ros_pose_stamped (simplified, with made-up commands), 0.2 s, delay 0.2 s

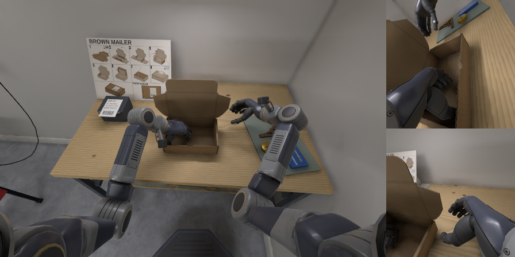R 581 -173 958, 12 67 -74, 99 -10 7, 53, tips 15 14 124, 21 81 125, 4 81 125, -12 82 122, -27 83 109. L 504 60 867, 1 0 -100, -46 89 0, 66, tips 15 -5 124, 21 -86 125, 4 -86 125, -12 -88 122, -27 -90 109. Base. Head 0 52. Camera 104 -1 1473, 62 0 -79, 0 -100 0
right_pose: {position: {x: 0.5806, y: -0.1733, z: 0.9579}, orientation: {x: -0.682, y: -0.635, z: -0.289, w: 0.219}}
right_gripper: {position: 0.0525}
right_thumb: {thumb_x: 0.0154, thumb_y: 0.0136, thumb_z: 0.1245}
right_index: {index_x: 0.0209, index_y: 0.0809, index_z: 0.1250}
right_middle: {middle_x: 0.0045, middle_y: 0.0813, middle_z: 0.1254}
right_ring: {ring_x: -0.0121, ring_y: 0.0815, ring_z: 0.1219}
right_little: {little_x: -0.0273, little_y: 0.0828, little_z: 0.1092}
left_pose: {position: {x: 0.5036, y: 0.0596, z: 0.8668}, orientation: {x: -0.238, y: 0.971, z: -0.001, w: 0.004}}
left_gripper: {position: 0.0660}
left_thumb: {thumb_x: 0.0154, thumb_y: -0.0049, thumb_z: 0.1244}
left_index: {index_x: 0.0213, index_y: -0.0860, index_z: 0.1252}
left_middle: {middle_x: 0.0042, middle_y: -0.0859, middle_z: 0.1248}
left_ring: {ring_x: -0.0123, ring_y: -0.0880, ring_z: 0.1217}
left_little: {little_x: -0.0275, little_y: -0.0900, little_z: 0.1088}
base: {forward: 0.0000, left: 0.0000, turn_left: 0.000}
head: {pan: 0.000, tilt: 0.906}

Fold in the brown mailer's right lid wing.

right_pose: {position: {x: 0.5724, y: -0.1384, z: 0.9509}, orientation: {x: -0.682, y: -0.635, z: -0.288, w: 0.219}}
right_gripper: {position: 0.0528}
right_thumb: {thumb_x: 0.0154, thumb_y: 0.0135, thumb_z: 0.1245}
right_index: {index_x: 0.0210, index_y: 0.0808, index_z: 0.1250}
right_middle: {middle_x: 0.0044, middle_y: 0.0811, middle_z: 0.1253}
right_ring: {ring_x: -0.0121, ring_y: 0.0814, ring_z: 0.1218}
left_pose: {position: {x: 0.5019, y: 0.0610, z: 0.8514}, orientation: {x: -0.238, y: 0.971, z: 0.002, w: -0.001}}
left_gripper: {position: 0.0511}
left_thumb: {thumb_x: 0.0156, thumb_y: -0.0104, thumb_z: 0.1247}
left_index: {index_x: 0.0213, index_y: -0.0846, index_z: 0.1252}
left_middle: {middle_x: 0.0044, middle_y: -0.0860, middle_z: 0.1257}
left_ring: {ring_x: -0.0124, ring_y: -0.0883, ring_z: 0.1217}
left_little: {little_x: -0.0274, little_y: -0.0894, little_z: 0.1087}
base: {forward: -0.0002, left: 0.0001, turn_left: 0.000}
